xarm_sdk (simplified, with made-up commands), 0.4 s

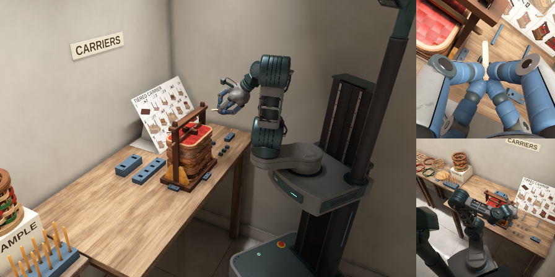R 240 -353 1067, 36 -50 -78, -88 -47 -11, 5, tips 0 -14 156, 15 0 156, 0 10 157, -8 0 158. Base. Camera 899 775 1646, -41 -77 -49, -89 45 2
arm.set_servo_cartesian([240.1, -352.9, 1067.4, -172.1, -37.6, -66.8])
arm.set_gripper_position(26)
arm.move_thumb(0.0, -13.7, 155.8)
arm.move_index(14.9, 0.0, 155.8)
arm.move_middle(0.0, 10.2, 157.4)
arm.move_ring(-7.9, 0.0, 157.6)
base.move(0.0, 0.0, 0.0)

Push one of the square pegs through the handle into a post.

arm.set_servo_cartesian([272.7, -325.2, 1090.0, -155.7, -29.6, -99.5])
arm.set_gripper_position(0)
arm.move_thumb(0.0, -4.4, 150.8)
arm.move_index(0.9, 0.0, 148.2)
arm.move_middle(0.0, -7.8, 146.2)
arm.move_ring(11.0, 0.0, 145.4)
